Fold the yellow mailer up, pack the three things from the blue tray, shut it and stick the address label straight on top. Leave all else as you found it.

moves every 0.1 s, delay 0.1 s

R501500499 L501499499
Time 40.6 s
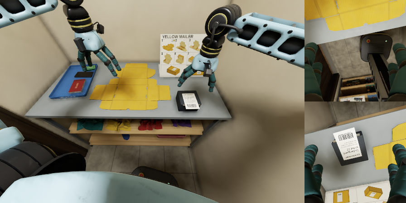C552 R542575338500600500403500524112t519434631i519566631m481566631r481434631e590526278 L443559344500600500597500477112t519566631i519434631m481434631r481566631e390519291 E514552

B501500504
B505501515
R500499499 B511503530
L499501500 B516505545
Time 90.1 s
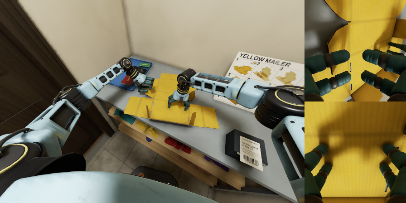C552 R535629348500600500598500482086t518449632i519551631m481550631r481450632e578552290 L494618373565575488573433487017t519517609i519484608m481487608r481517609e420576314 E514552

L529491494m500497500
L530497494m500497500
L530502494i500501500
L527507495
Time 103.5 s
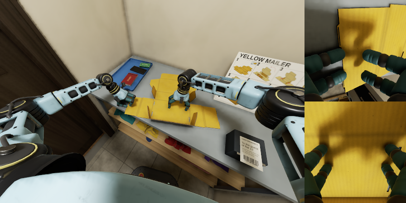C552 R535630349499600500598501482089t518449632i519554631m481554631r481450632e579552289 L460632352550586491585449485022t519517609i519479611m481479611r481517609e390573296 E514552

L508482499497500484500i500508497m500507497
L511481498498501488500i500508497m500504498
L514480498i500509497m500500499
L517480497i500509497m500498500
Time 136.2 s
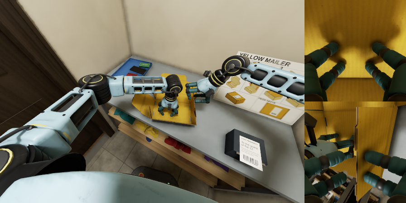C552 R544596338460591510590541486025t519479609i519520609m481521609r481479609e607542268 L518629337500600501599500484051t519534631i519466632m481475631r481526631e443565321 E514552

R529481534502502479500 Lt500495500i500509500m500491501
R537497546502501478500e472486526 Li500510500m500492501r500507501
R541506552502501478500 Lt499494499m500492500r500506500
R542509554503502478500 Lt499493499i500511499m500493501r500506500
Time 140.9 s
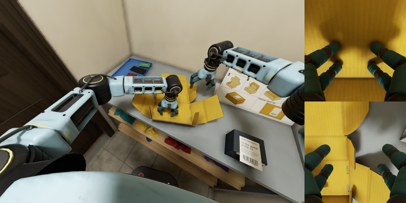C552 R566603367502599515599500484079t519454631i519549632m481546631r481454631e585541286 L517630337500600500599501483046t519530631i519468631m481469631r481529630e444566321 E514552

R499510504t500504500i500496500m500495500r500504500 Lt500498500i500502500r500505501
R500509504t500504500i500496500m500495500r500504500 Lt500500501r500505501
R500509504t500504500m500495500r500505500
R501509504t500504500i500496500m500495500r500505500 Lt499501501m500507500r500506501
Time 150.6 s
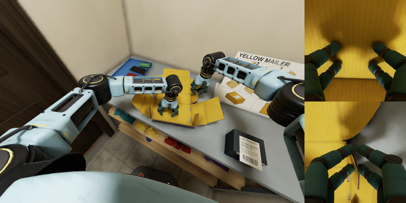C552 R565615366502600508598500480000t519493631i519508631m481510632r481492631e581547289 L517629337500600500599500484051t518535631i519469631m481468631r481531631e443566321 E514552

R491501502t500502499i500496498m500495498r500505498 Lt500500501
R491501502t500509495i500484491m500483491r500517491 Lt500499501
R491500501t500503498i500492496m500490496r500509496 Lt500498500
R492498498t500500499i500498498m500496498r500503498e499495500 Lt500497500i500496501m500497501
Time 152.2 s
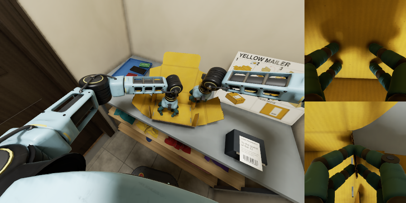C552 R558613348510590543598499479000t519495629i519503628m481508630r481495630e600534273 L517629337499600500599501483045t518529631i519467631m481469631r481533631e444566321 E514552

R493511476528499495500e520522485 Li500502501
R494510481522500497500e515523490 Lt500502501r500500501
R495507488514500499500
R497504494i500470477 Lt501503501i500503500
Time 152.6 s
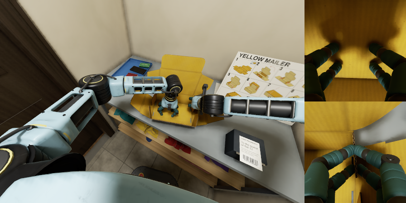C552 R557615343514575564598500480000t519496628i519503629m481507630r481495630e605538270 L517629337500600500599500483045t518528631i519467631m481469631r481532631e443566321 E514552

Lr500500501
Rr500533475 Lt501504501r500499501
Li500504500
Lt500505500
L499499500501500500500
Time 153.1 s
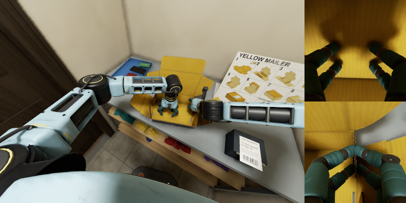C552 R556616342513572568598501480000t519496629i519505629m481507630r481494630e606540269 L517629336500600500599500483045t519529631i519467631m481469631r481532631e443566321 E514552

L499479500503500499500t500505500i500505500r500498500
L499457500506500499500
L499438499507501498500t500499500i500501500
L493433499508501499500t500498500i500498500m500501500
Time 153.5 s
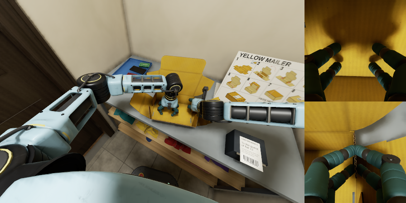C552 R556615341513573567598501480000t519497628i519505629m481507630r481495630e606540267 L517622336501600503599500483046t519534631i519471631m481468632r481531632e441561320 E514552

L482438501508502499500m500501499
L466450504508502499500t500498500
L450465507508502499500
R500502500499500499500 L443484509507501499500
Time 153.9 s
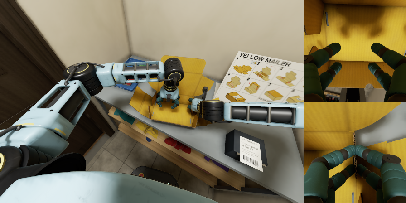C552 R556615341513573567598501480000t519496628i519505629m481507630r481495630e606540268 L511605337503599512598499481046t519531631i519470631m481469631r481531631e432553321 E514552

L445503509506501500500
L457512506
L474512503
hold
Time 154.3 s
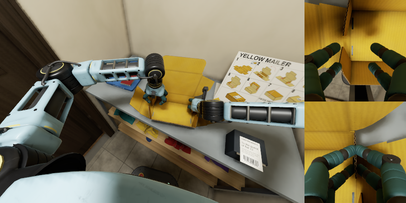C552 R556615341513573567598500480000t519496628i519505629m481507630r481495630e606540268 L498604340504598518598499480045t519531631i519469631m481469631r481531631e420553319 E514552

hold
L498501499500500500500
hold
L499500499
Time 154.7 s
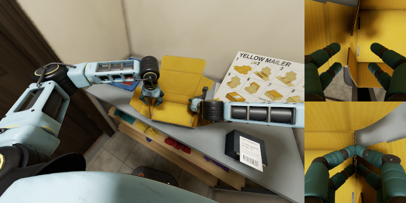C552 R556615341513573567598500480000t519496628i519505629m481507630r481495630e606540268 L494605340504598518598500480045t519531631i519469631m481469631r481531631e417554318 E514552

hold
L500510502t500495500i500505500m500505500r500494500
L499528506500501500500
L499543509500502500500t500495500i500505500m500505500r500494500
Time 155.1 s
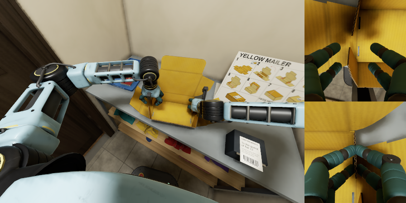C552 R556615341513573567598500480000t519496628i519505629m481507630r481495630e606540268 L494606341504598518598500480041t519528631i519471631m481471631r481528632e417555318 E514552

L500547509t500495500i500505500m500505500r500494500
L501538507t500495500i500505500m500505500r500494500
L501524504t500495500i500505500m500505500r500494500
L501511501t500495500i500505500m500505500r500494500
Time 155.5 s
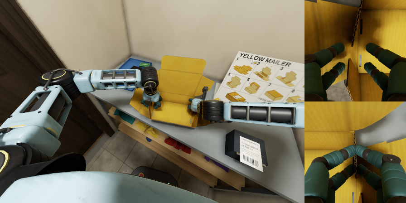C552 R556615341513573567598500480000t519496628i519505629m481507630r481495630e606539268 L494620343504598518598500479029t519522631i519477631m481477631r481521632e418560318 E514552

L502504499t500495500i500505500m500505500r500494500
L502501498t500495500i500505500m500505500r500494500
L503500498t500495500i500505500m500505500r500494500
L504500498t500495500i500505500m500505500r500494500
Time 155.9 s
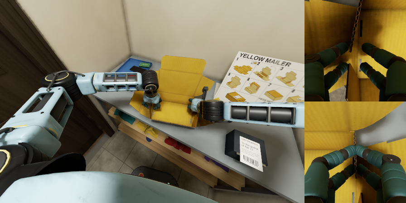C552 R556615341513573567598500480000t519496628i519505629m481507630r481495630e606540268 L495621343504598518598500478017t519516631i519483631m481482631r481514632e418561318 E514552

L505500499t500495500i500505500m500505500r500494500
L505500499t500495500i500505500m500505500r500494500
L505500499t500495500i500506500m500505500r500494500
Lt500495500i500506500m500505500
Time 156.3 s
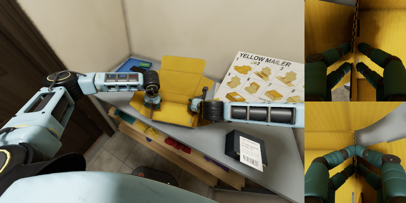C552 R556615341513573567598500480000t519496628i519505629m481507630r481495630e606540268 L497621343504598518598500478005t519510631i519488631m481487631r481508632e420561318 E514552

Lt500495500i500506500m500505500
L501501499t500498499i500504498m500504498r500495498
L501503501t500495497i500510495m500509496r500489495
L501506502t500491495i500515492m500515493r500483491
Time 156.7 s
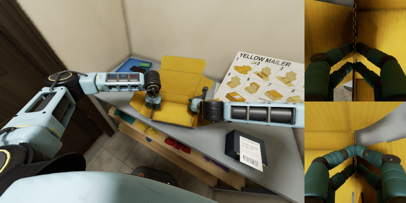C552 R556615341513573567598500480000t519496628i519505629m481507630r481495630e606540268 L497621343504598518598500478000t519507632i519491632m481490631r481505632e420561319 E514552

L501508504t500490495i500516492m500516492r500483491
L501511505
L501514505
L500516506
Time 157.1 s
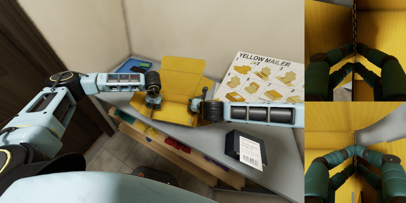C552 R556615341513573567598500480000t519496628i519505629m481507630r481495630e606540269 L498622344504598519598500478000t519506630i519493631m481490631r481504631e421562319 E514552

L500517505r500484491
L500517504
L500518504
L500517504
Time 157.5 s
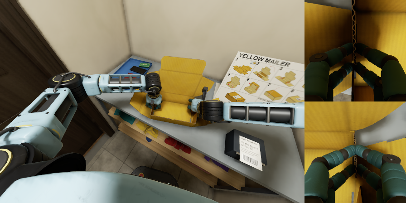C552 R556616341513573567598500480000t519496628i519505629m481507630r481495630e606540269 L498626346504598519598500478000t519506630i519492631m481490631r481504631e422563319 E514552

hold
hold
L499506502
L499505502
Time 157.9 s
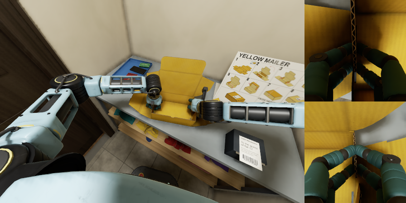C552 R556616342514573567598500480000t519496628i519505629m481507630r481495630e606540269 L498628347504598519598500478000t519506630i519493630m481491630r481504631e422564320 E514552

hold
hold
hold
R499499499t500517490i500471479m500469478r500530478
R499496496t500507496i500484491m500483490r500516490
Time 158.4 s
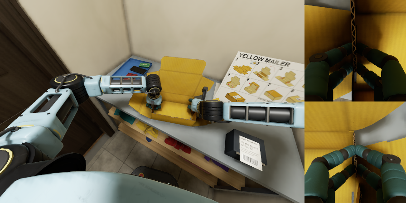C552 R556616342514573567598500480000t519496628i519505629m481507630r481495630e606540269 L498628347504598519598500478000t519506630i519493630m481491630r481504631e422564319 E514552

R498490490t500494502i500502500m500500499r500498499
R497482485498500501500t499490503i500510502m500507501r500491501
R496469481493500503500m500508501r500491501
R496457481487499507500t500494502m500507501
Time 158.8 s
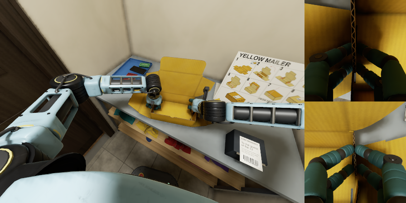C552 R556612338513573567598500480004t519489630i519510630m481511631r481489630e607539267 L498628347504598518598500478000t519506630i519492630m481491630r481504631e422564319 E514552

R499447486479498511500m500503500r500497500
R502444492472497516500t500499500i500501500r500500501
R508449491467496520500m500499500r500501500
R515459486465495522500
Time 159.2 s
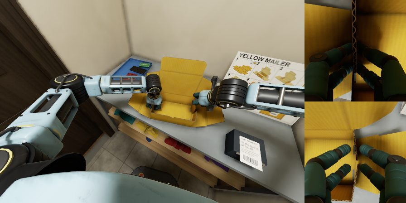C552 R556598334504587549598506480013t519486631i519514631m481515631r481485631e610532260 L498628347504598519598500478000t519506630i519492630m481491630r481504631e422564319 E514552

R525475478464494523500
R532488472466494523500
R527496476474496517500
hold
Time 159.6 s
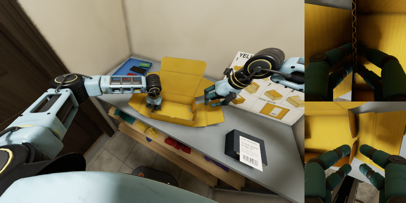C552 R563591326481597515596521480013t518485631i519514631m481514631r481485631e613532254 L498628347504598518598500478000t519506630i519492630m481491630r481504631e422564319 E514552

R506499493493499505500
hold
hold
hold
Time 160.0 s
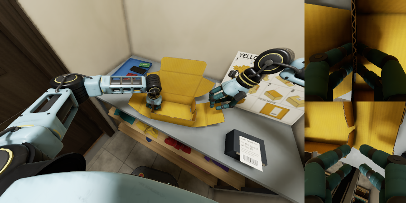C552 R566591323475597506594526479013t518485631i519514631m481514631r481485631e614534252 L498628347504598519598500478000t519506630i519492630m481491630r481504631e422564319 E514552

hold
Rt500493502i500508502m500508502r500493502
Rt500476505i500524505m500524505r500476505
Rt500460502i500540502m500541502r500459502
Rt500460498i500542498m500543498r500457498
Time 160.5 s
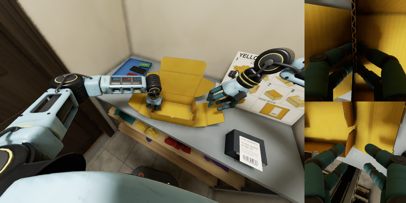C552 R566591323474597506594526479043t518469635i519528635m481528635r481472635e614534252 L498628347504598519598500478000t519506630i519492630m481491630r481504631e422564319 E514552

Rt500472495i500531495m500531495r500469495
Ri500517496m500516496r500484496
hold
hold
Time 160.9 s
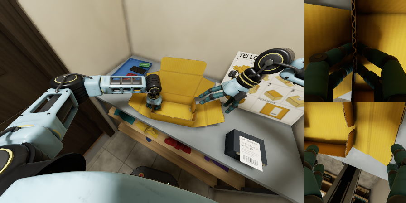C552 R566591323474597506594526479112t518434631i519565631m481565632r481435631e614534252 L498628347504598519598500478000t519506630i519492630m481491630r481504631e422564319 E514552

R504502499500500501500t500506500i500494500m500495500r500505500e501499497
R508504498500500502500t500512500i500488500m500489500r500512500
R513506497500500503500t500512500i500488500m500489500
R514507496501500504500t500511499i500489499m500490499r500510499
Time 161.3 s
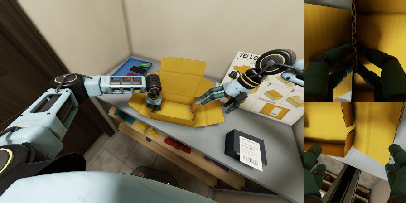C552 R567591323473596506594527479098t518443631i519557631m481558632r481443632e614534251 L498628347504598519598500478000t519506630i519492630m481491630r481504631e422564319 E514552

R514508495501500504500t500511499i500489500m500490499r500510500
R514508495501500504500t500512492i500488494m500490498r500511496
R514508495501500504500t500515486i500487488m500489491r500512490
R514507496501501503500t500516483i500483482m500486485r500515484
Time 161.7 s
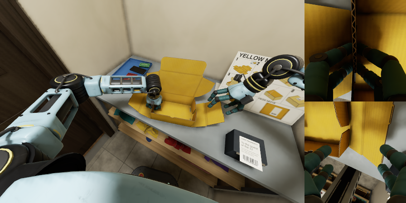C552 R572594322468595507592532479063t518462624i519541626m481544629r481457628e617537247 L498628347504598519598500478000t519506630i519492630m481491630r481504631e422564319 E514552

R515507496501501503500t500512487i500486485m500484483r500515484
R514507496501501503500t500505495i500491490m500487487r500511488
R515508496501500504500t500502498m500495494r500505495
R514508496501500504500t500501499m500497496r500503497
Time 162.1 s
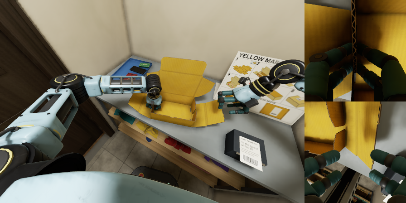C552 R577596320465594508591535479039t518473612i519527612m481528613r481472613e618539244 L498628347504598519598500478000t519506630i519492630m481490630r481504631e422564319 E514552

R515508496501500504500t500504498i500496499m500496499r500505499
R514507495501500504500t500500499i500500499m500499499r500501499
R514507495500500504500m500500499
R514507495500500504500i500501500
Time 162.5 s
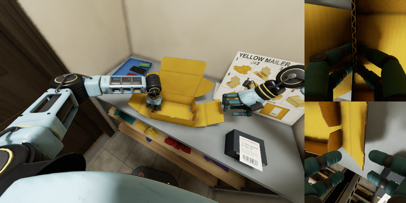C552 R582599319461591509589540480036t518474610i519526610m481526611r481474611e619542240 L498628347504598519598500478000t519506630i519492630m481490630r481504631e422564319 E514552

R515508496501501504500
R515509496501501504500
R515511496501501504500
R515514495501500505500
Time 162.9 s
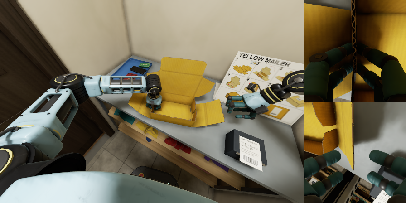C552 R586601318457590510587544479036t518474610i519526611m481526611r481474611e620544237 L498628347504598519598500478000t519506630i519492630m481490630r481504631e422564319 E514552

R514521496502500507500
R511528497502500509500
R505535498503501511500
R498539500503500513500
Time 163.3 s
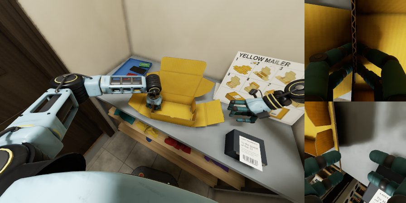C552 R590609317449585512583553480036t518474610i519526611m481526611r481474611e621547235 L498628347504598519598500478000t519506630i519492630m481490630r481504631e422564319 E514552

R488536502504501517500
R478529505505500522500e498513511
R469519507507501527500e498513513
R463510508508501530500e497516514 Le500499500
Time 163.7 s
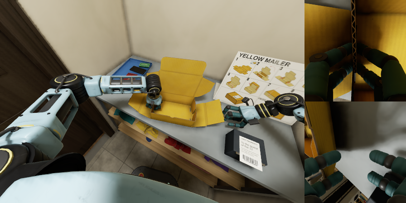C552 R585619318432572515570570483036t518474610i519526611m481526611r481474611e620551238 L498628347504598519598500478000t519506630i519492630m481490630r481504631e422564319 E514552

R461501509507501528500
R461493510506501524500
R461487510505501516500
R460483510
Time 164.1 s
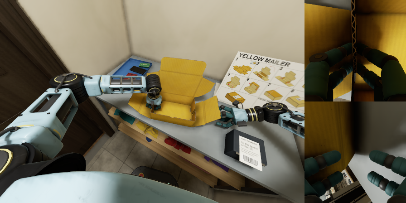C552 R574618320417552519550586488036t518474610i519526611m481526611r481474611e619555241 L498628347504598519598500478000t519506630i519492630m481490630r481504631e422563319 E514552

R460484509501500502500
R459485509499500497500
R459490509499500494500
R458494509498500491500r500500499
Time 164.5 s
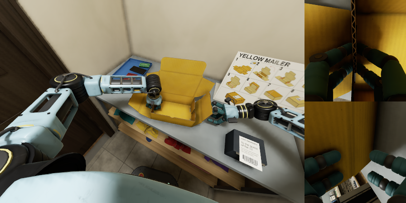C552 R562614323415549520548587488036t518474610i519526611m481526611r481474611e619555243 L498628347504598519598500478000t519506630i519492630m481490630r481504631e422563319 E514552

R461498509496500485500e494483523
R466502508495500478500e490474528 Lr500485492
R473505506494500472500
R481507504493500469500t500499501r500499501
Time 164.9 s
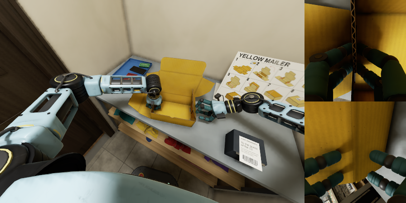C552 R551614326424563517561578485036t518475610i519526611m481526611r481474610e617551249 L498628347504598519598500478000t519506630i519492630m481490631r481504631e422563319 E514552

R487509502493500468500e481467533
R491511502493500467500t500498502e477471535
R494513501493500468500e476477534
R497514501493500469500t500498502r500499501e473481535
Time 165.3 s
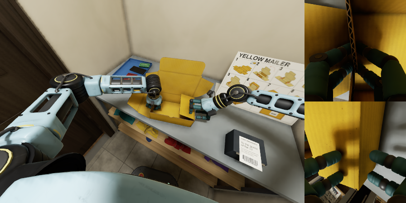C552 R548617327448585512583553480036t518474610i519526611m481526611r481474611e613541258 L498628347504598519598500478000t519506630i519492630m481490631r481504631e422563319 E514552

R498515501493500470500e472486534
R500517501494500472500e472493533
R500517501495500474500
R500518500495500477500
